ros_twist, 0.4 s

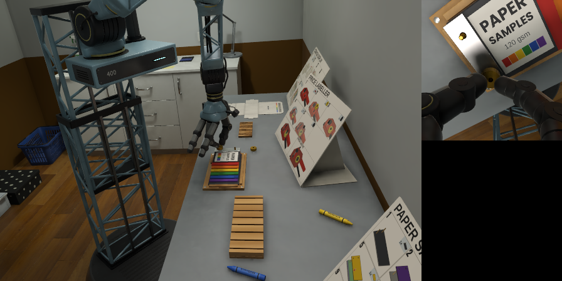R 367 227 79, 0 -1 -100, 5 -100 1, 7, tips 0 -17 175, 30 125 157, 0 13 175, -30 124 157. Camera 1269 -627 704, -67 60 -44, 70 71 -9

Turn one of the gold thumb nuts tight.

twist: {linear: {x: -0.001, y: -0.001, z: -0.001}, angular: {x: -0.01, y: 0.00, z: -1.77}}
gripper: {position: 0.012}
thumb: {thumb_x: 0.000, thumb_y: 0.000, thumb_z: 0.000}
index: {index_x: 0.000, index_y: 0.000, index_z: 0.000}
middle: {middle_x: 0.000, middle_y: 0.005, middle_z: 0.005}
ring: {ring_x: 0.000, ring_y: 0.000, ring_z: 0.000}
